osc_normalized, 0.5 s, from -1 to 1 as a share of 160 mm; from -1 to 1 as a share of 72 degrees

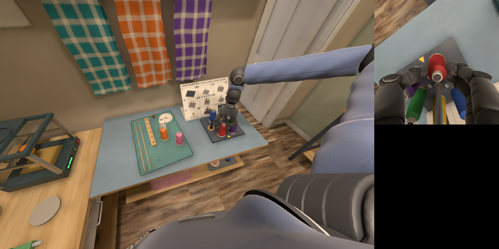R 608 -459 120, 0 0 -100, 59 81 -1, 44, tips 0 -34 176, 15 33 178, -15 32 178. Base. Camera 132 -34 763, 65 -21 -73, -31 -95 0

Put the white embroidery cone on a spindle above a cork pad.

[0.206, 0.408, 0.413, 0.000, 0.000, 0.000, 0.32, 0.000, -0.027, 0.000, 0.000, 0.024, 0.000, 0.000, 0.029, 0.001, 0.000, 0.000, 0.000]
